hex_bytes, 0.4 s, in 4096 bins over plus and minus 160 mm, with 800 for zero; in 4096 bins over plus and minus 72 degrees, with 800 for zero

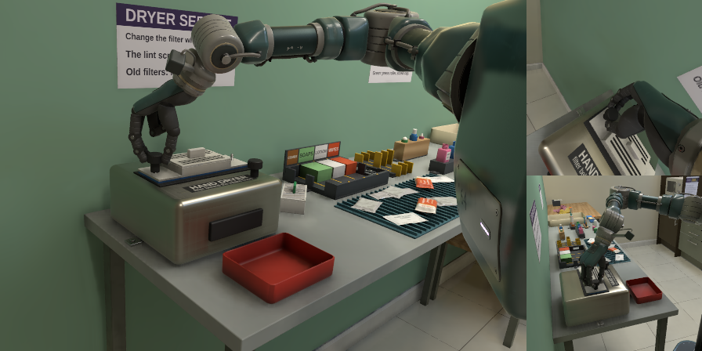R -174 214 752, 1 100 0, -95 1 31, 22, tips 14 27 124, 24 64 125, 7 64 126, -10 42 56, -22 42 51. Base. Camera 372, 2 30 95, 100 -8 0

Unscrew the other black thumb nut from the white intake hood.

7FA7FC7FF7FC7F592BAE37FD7C080280184C803800851805800800800800800800800800800
